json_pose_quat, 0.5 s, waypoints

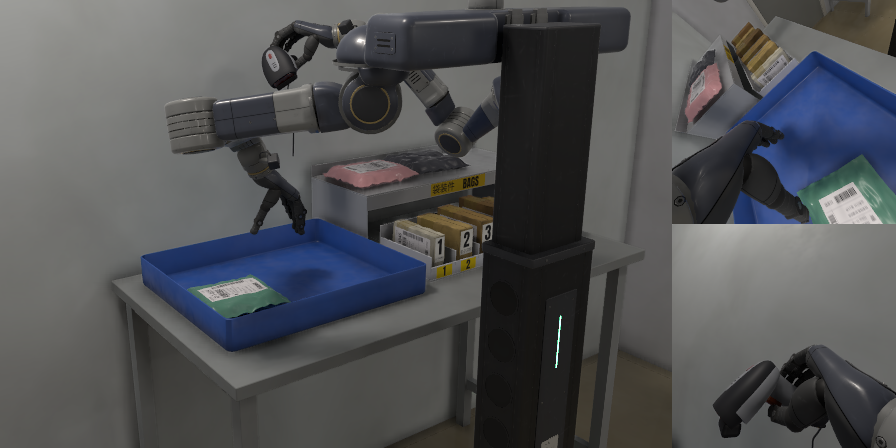R 605 66 1300, 48 53 -70, 66 31 69, 37, tips 15 17 125, 21 69 125, 4 70 125, -13 69 122, -28 67 109. L 461 175 946, 4 17 -98, 3 98 18, 96, tips 15 12 123, 21 -105 125, 4 -106 126, -12 -107 122, -28 -104 102. Base. Camera -914 990 1461, 78 -55 -30, -58 -81 -1
{"right": {"position": [0.605, 0.066, 1.300], "rotation": [0.087, 0.449, 0.805, 0.377], "gripper": 0.037, "thumb": [0.015, 0.017, 0.125], "index": [0.021, 0.069, 0.125], "middle": [0.004, 0.070, 0.125], "ring": [-0.013, 0.069, 0.122], "little": [-0.028, 0.067, 0.109]}, "left": {"position": [0.461, 0.175, 0.946], "rotation": [0.020, 0.019, 0.996, 0.088], "gripper": 0.096, "thumb": [0.015, 0.012, 0.123], "index": [0.021, -0.105, 0.125], "middle": [0.004, -0.106, 0.126], "ring": [-0.012, -0.107, 0.122], "little": [-0.028, -0.104, 0.102]}, "base": [0.000, 0.000, 0.000]}

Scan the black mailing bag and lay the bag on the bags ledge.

{"right": {"position": [0.622, 0.172, 1.225], "rotation": [0.107, 0.392, 0.806, 0.431], "gripper": 0.022, "thumb": [0.017, 0.046, 0.118], "index": [0.021, 0.054, 0.121], "middle": [0.004, 0.062, 0.123], "ring": [-0.012, 0.064, 0.121]}, "left": {"position": [0.437, 0.259, 0.908], "rotation": [0.004, 0.025, 0.996, 0.085], "index": [0.021, -0.106, 0.124], "little": [-0.028, -0.104, 0.103]}}
